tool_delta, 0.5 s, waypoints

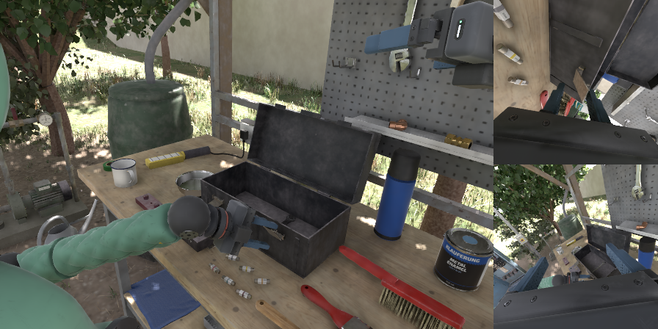R 214 48 445, -35 23 91, 93 18 31, 110. L 61 490 637, 82 46 33, 35 -87 34, 42. Camera 602, 1 43 90, 100 -2 0

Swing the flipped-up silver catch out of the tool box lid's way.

R500499500500500500500 L498533461514504495484
